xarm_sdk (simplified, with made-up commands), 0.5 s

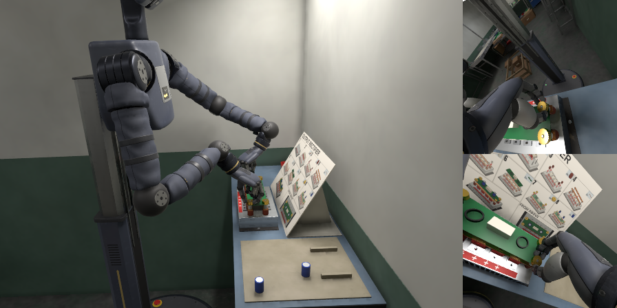R 397 -34 956, 0 1 -100, 100 -5 0, 17, tips 14 30 124, 25 62 126, 6 62 124, -10 43 56, -22 42 51. L 391 183 957, 0 0 -100, 93 37 0, 18, tips 15 -30 124, 24 -62 125, 7 -64 125, -10 -43 56, -22 -42 51. Base. Camera 369 -1039 1475, -3 95 -32, 100 2 -4
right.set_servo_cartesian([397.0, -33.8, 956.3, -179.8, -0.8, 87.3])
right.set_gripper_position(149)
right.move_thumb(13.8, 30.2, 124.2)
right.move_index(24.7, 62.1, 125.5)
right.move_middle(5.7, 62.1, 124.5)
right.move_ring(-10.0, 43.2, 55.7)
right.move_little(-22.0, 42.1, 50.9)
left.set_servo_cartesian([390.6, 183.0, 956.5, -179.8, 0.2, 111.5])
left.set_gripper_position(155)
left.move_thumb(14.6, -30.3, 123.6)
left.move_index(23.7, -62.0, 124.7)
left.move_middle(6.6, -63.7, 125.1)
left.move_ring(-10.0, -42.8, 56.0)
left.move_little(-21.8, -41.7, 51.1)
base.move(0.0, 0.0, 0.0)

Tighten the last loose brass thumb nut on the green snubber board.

right.set_servo_cartesian([395.5, -31.8, 957.3, -179.9, -0.1, 47.6])
right.set_gripper_position(21)
right.move_thumb(18.0, 45.0, 119.6)
right.move_index(22.6, 54.2, 123.2)
right.move_middle(6.4, 56.4, 122.9)
right.move_ring(-10.3, 42.6, 55.8)
right.move_little(-21.6, 42.1, 51.0)
left.set_servo_cartesian([390.9, 183.2, 957.3, -179.8, -0.1, 96.5])
left.set_gripper_position(26)
left.move_thumb(14.5, -38.4, 121.6)
left.move_index(22.7, -59.0, 123.7)
left.move_middle(6.6, -57.7, 123.0)
left.move_ring(-10.1, -43.0, 55.6)
left.move_little(-21.2, -41.3, 51.2)
